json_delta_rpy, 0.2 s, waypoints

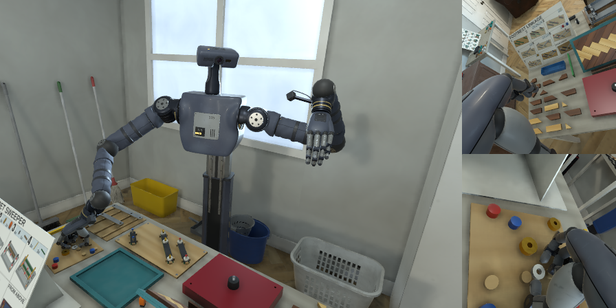R 539 -378 2, 1 0 -100, 54 -84 0, 15, tips 18 26 107, 17 68 107, 7 43 74, -10 40 66, -22 39 60. L 408 454 470, 0 0 -100, -100 0 0, 96, tips 15 12 123, 21 -106 124, 4 -106 125, -13 -107 122, -28 -104 102. Base. Camera 1260 415 718, -92 -24 -30, -27 96 6

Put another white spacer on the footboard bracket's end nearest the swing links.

{"right": {"position": {"x": -0.6, "y": -0.3, "z": -1.6}, "rotation": {"roll": -0.1, "pitch": 0.0, "yaw": 0.0}, "grip": 0.14, "thumb": {"thumb_x": -0.4, "thumb_y": 2.7, "thumb_z": -0.1}, "index": {"index_x": 0.5, "index_y": -2.0, "index_z": 0.5}, "middle": {"middle_x": 0.0, "middle_y": 0.1, "middle_z": -0.4}, "ring": {"ring_x": -0.1, "ring_y": 0.0, "ring_z": -0.3}, "little": {"little_x": 0.3, "little_y": 0.0, "little_z": 0.0}}, "left": {"position": {"x": 0.1, "y": 0.1, "z": -0.2}}, "base": {"forward": -0.1, "left": 0.0, "turn_left": 0.0}}
